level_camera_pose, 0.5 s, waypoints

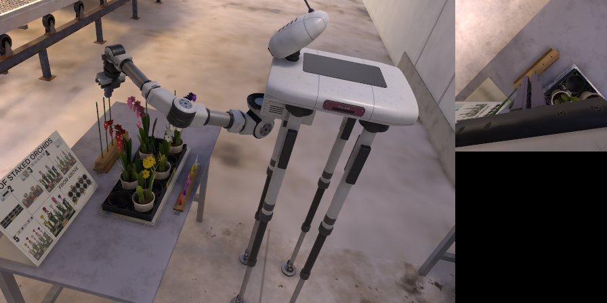R -420 776 1333, -26 94 22, 66 0 75, 4. Base. Camera 1107, 8 61 79, 99 -13 0
R395694583474594522566500575004 B500500500

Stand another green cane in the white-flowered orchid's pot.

R401679577472594520558500582000
